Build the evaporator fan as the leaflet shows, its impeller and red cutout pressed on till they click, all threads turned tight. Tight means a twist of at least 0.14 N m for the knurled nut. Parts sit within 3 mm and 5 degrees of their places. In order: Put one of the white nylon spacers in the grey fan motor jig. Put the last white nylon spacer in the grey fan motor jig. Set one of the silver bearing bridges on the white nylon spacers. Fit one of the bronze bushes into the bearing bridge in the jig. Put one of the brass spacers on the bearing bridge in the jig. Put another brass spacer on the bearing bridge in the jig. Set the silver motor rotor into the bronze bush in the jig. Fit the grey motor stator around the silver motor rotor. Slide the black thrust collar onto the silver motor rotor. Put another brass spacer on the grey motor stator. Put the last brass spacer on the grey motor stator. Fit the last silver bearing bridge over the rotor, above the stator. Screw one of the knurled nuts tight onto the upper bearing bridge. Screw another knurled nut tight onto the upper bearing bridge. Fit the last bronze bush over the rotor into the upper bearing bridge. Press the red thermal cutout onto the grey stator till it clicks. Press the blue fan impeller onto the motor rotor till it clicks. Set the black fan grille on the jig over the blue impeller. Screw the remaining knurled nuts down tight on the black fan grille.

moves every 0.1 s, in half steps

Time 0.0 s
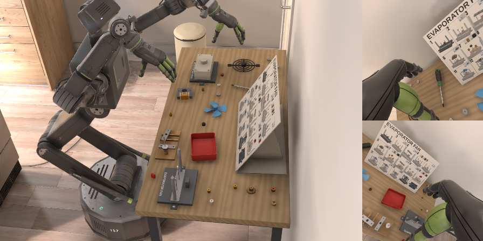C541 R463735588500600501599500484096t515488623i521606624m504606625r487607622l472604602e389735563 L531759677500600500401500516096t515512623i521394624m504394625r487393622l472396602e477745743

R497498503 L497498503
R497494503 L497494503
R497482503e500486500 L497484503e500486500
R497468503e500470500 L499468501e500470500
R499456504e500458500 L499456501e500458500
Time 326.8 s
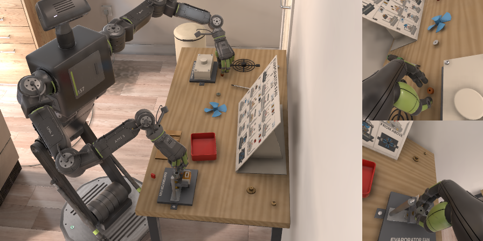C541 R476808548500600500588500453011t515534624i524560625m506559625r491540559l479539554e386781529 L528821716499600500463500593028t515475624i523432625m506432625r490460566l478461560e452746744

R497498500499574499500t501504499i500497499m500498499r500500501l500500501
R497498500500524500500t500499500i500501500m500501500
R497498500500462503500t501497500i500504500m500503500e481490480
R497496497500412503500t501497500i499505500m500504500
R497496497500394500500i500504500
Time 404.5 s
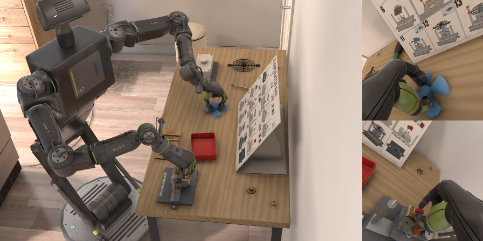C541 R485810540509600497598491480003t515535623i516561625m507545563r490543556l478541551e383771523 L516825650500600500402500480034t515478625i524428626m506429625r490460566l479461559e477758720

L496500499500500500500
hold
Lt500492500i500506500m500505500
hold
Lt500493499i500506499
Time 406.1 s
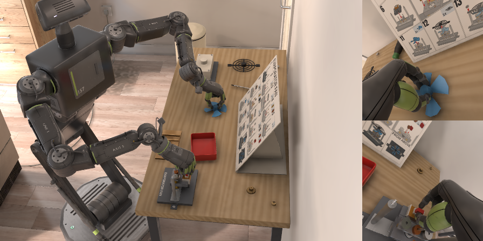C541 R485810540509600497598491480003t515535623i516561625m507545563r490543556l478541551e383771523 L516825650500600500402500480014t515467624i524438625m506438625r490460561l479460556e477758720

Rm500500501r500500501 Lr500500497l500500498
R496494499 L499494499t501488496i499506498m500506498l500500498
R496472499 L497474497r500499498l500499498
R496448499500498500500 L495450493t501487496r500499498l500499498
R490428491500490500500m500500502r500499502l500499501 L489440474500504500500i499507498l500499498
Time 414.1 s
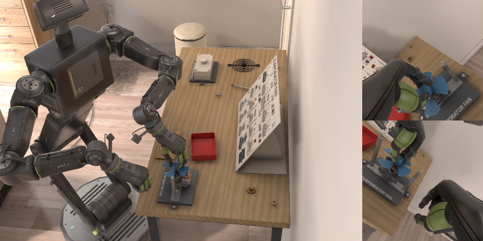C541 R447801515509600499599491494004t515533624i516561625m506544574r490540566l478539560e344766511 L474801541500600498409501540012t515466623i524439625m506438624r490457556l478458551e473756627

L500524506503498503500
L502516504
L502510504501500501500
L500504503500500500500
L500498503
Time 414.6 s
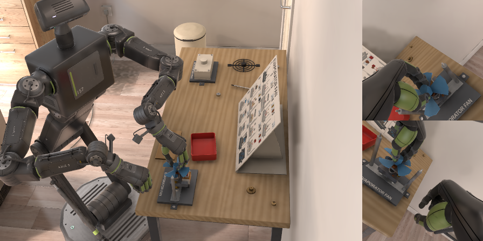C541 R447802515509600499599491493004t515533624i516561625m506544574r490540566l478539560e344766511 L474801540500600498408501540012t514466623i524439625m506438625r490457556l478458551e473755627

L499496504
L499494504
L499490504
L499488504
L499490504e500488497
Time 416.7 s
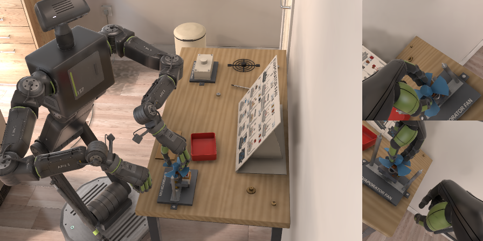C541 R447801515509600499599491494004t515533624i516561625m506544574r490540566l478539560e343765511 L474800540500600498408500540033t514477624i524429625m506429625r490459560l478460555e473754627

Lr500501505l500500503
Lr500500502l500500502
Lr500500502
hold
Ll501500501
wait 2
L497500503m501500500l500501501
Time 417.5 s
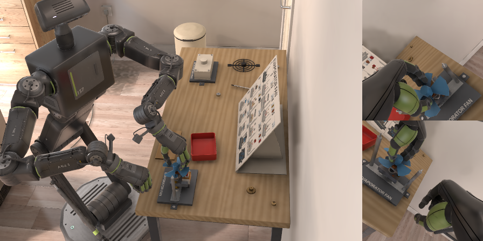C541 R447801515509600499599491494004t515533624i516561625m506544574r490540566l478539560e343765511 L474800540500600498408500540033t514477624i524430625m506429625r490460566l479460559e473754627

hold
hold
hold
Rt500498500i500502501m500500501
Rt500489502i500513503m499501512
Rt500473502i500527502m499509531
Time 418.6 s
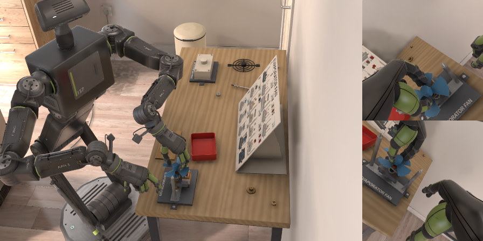C541 R447801515509600499599491494096t515489623i523604625m506603626r490540566l478539560e343765511 L474800540500600498408501540032t514477624i524430625m506430626r490460566l478461560e473754627

hold
hold
hold
L500476506m501500500
L502454515t501503500i500497500m501497499
L508456545499496499500
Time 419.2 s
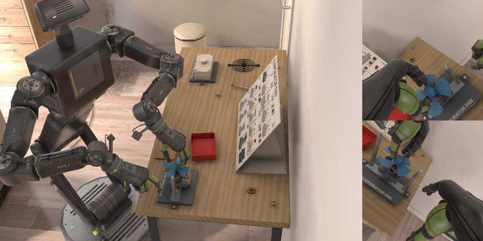C541 R447802515509600499599491493096t515488623i523606624m506606625r490540566l478539560e343765511 L474796541500600498408501540033t514478624i524429625m507429625r490460566l478461560e474752628

L515476579500492500500m500497500
L520490597499490501500
L520496605500490500500e542502579
L519498607501490501500e537500583
L519496607501490501500e532500584
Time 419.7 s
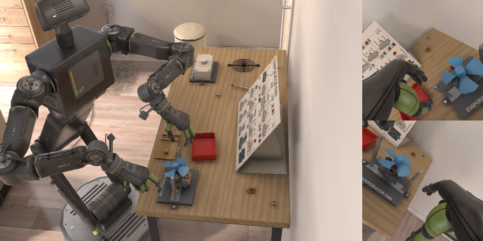C541 R448801515509600499599491494096t515488623i523606624m506606625r490540566l478539560e343765511 L479792565500600497405501532039t515480624i524427625m507426625r490460566l478461560e485752647

L520498605501490501500e526506587
L520498605503490500500e521504587
L520498605503490500500e517498591
L519500607501490501500
L519498607500490500500
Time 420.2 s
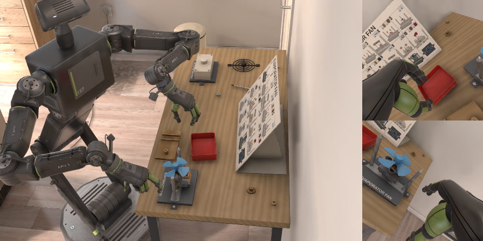C541 R447802515509600499599491493096t515488623i523606624m506606625r490540566l478539560e343765511 L485792593500600498403501523039t515480624i524427625m507426625r490460566l478461560e490752672

L519498604500490500500
L523500602501490501500
L527502601501490501500
L530506601503490500500e475492602
L534510599501490499500e466488605
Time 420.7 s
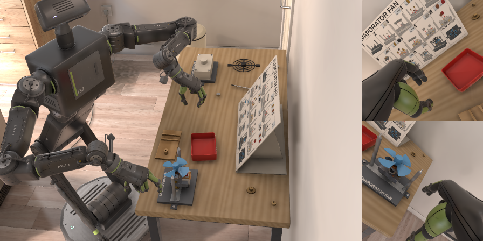C541 R448801515509600499599491493096t515488623i523606624m506606625r490540566l478539560e343765511 L492793621500600498401500514039t515480624i524427625m507426625r490460566l478461560e487752700

L535512598500490500500
L537512596501490501500
L537510596501488501500
L537510596500488500500
L537512596500490500500
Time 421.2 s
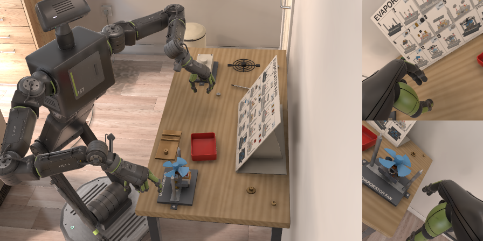C541 R448801515509600499599491494096t515488623i523606624m506606625r490540566l478539560e343766511 L503797647500600498400500504039t515480624i524427625m507426625r490460566l478461560e473750726

L537512596501490499500
L538512597501490499500
L537512596500490500500
L538514595500488500500
L542516593500488500500
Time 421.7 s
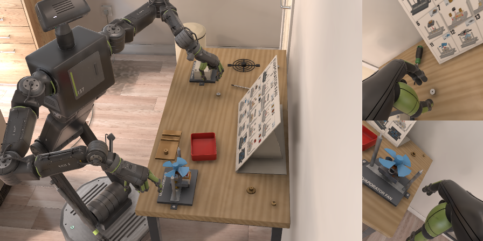C541 R448801515509600499599491494096t515488623i523606624m506606625r490540566l478539560e343766511 L514801672500600498400500494039t515480624i524427625m507426625r490460566l478461560e456746742

L546518589501490499500
L549522586501490499500
L552524586500488500500
L553526584500488500500
L554524583501490499500
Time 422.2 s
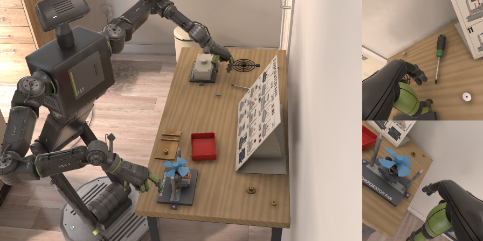C541 R448801515509600499599491494096t515488623i523606624m506606625r490540566l478539560e343766511 L529808696499600498401499484039t515480624i524427625m507426625r490460566l478461560e450743746

L553526584501490499500
L553526581501490499500
L553526581501488499500
L553524581501488499500
L553524581500490500500
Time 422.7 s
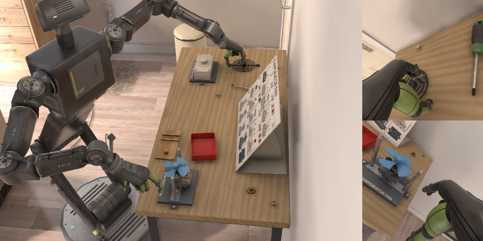C541 R448801515509600499599491494096t515488623i523606624m506606625r490540566l478539560e343766511 L544816718500600499403499474039t515480624i524427625m507426625r490460566l478461560e453744744

L550522576500490500500
L544520568500492497500
L532514551500494497500
L521508536501494499500
L509502517
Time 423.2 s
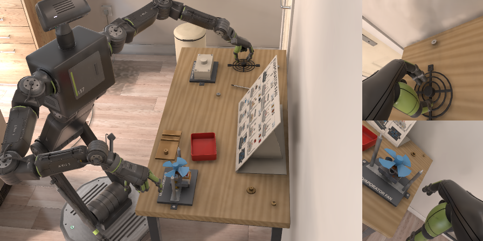C541 R448801515509600499599491494096t515488623i523606624m506606625r490540566l478539560e343766511 L555821734500600499405499468039t515480624i524427625m507426625r490460566l478461560e460748739

hold
L497496500
hold
L497498500
L499512499
L499524499
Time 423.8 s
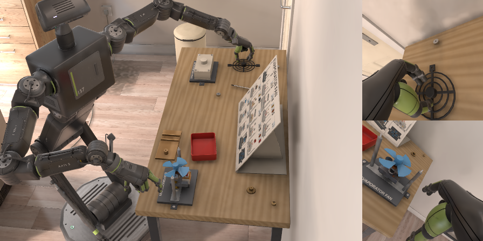C541 R448801515509600499599491494096t515488623i523606624m506606625r490540566l478539560e343766511 L556822735500600499405500467039t515480624i524427625m507426625r490460566l478461560e460748739

L497524497
L496514499
L497504500
hold
hold
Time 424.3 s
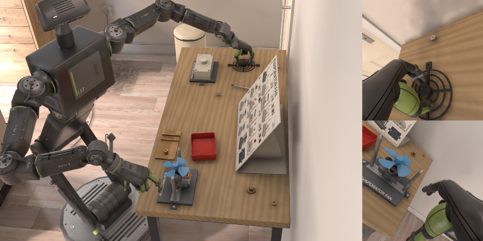C541 R448801515509600499599491494096t515488623i523606624m506606625r490540566l478539560e343766511 L556827735500600499405500467039t515480624i524427625m507426625r490460566l478461560e461749738

Lt500495501i500505500m500505500
hold
Lt500495500i500505500m500505500
Lt500494500i500505500m500505500
Lt500494500i500505500m500505500
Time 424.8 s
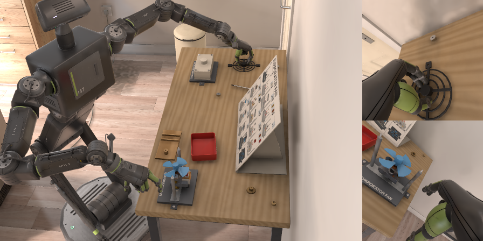C541 R448801515509600499599491494096t515488623i523606624m506606625r490540566l478539560e343766511 L556827735500600499405500467025t515473625i524434626m507433626r490460566l478461560e462749738

Li500505500m500506500
Lt500495500i500506500m500506500
Lt500500499i500501500m500506500
Lt500493498i500503499m500502499l501500499
Lt501486496i499504498m499503497r500500497l501499498
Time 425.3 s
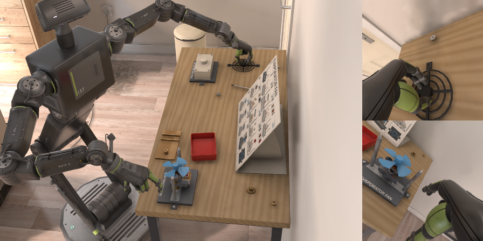C541 R448801515509600499599491494096t515488623i523606624m506606625r490540566l478539560e343766511 L556827735500600499405500467020t515473625i524437626m507438626r490460566l479461560e461749738

Lt501483496i499505498m499504497l501500497
Lt501488497m500504498r500500497l501500497
Lm500505498r500500497l501500497
Lr500500497
Li499506498r500500497l500500498
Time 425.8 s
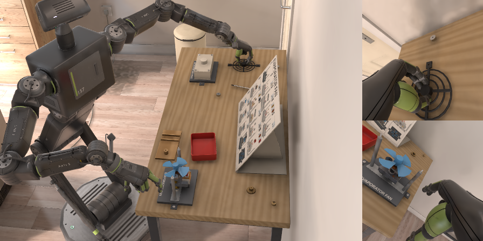C541 R448801515509600499599491494096t515488623i523606624m506606625r490540566l478539560e343766511 L556827735500600499405500467018t515470624i524436625m506437625r490460561l479461555e462749738

Lt501489497r500500497l500500498
Lt502488497i499507498l500500498
L497494497r500499498l500499498
L496494496m500506498r500499498
Lt501487496l500499499
Lr500499499l500499499
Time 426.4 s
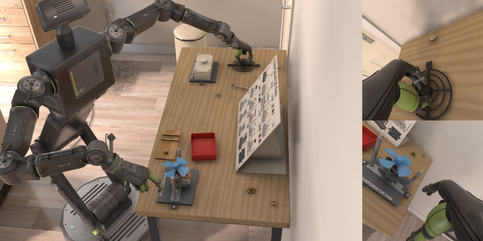C541 R448801515509600499599491494096t515488623i523606624m506606625r490540566l478539560e343766511 L556827734500600499405500467018t515470624i524436625m506437625r490459557l479460552e461749738

hold
hold
L497472497t502486496i499508498r499499499l500499499
L494450492
L485446470500502500500m500507497r500499499
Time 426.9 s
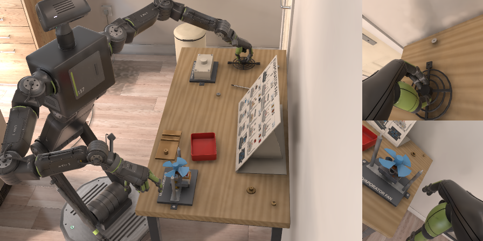C541 R448801515509600499599491494096t515488623i523606624m506606625r490540566l478539560e343766511 L555822734500600499406500467018t515470624i524436625m506437625r490458556l478458551e460748739

L473458440500504500500i498508498
L465468419500506500500
L462472408500508500500
L461476404500508500500
L458476404500506500500
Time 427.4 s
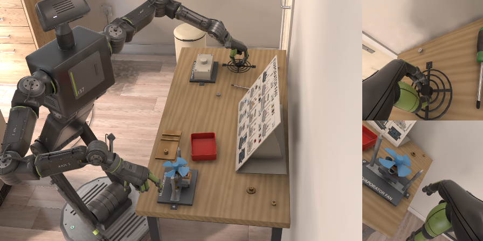C541 R448801515509600499599491494096t515488623i523606624m506606625r490540566l478539560e343766511 L547814713500600500404500473018t515470624i524436626m507437625r490458556l478458551e456745742

L458474404499506501500
L458474404499508501500
L459476403500508500500
L459476403500508500500
L459476403499508501500
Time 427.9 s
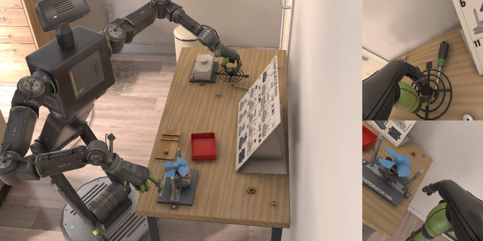C541 R448801515509600499599491494096t515488623i523606624m506606625r490540566l478539560e343766511 L536807687500600500402500479018t515470624i524436626m507437625r490458556l478458551e460747739

L458476404499506501500
L458476404500506500500
L461474404500508500500
L461476404500510500500e548514454
L462478403500512500500
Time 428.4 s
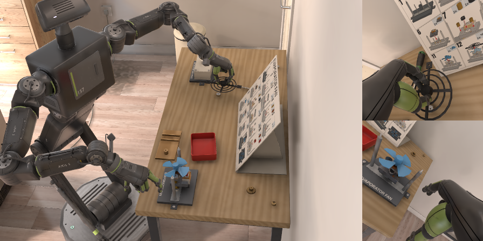C541 R448801515509600499599491494096t515488623i523606624m506606625r490540566l478539560e343766511 L525801661500600500401500486018t515470624i524436626m507437625r490458556l478458551e470751730

L463476401500520500500
L465478402501528501500
L466478401500532500500
L467480399500534500500
L469480401500534500500
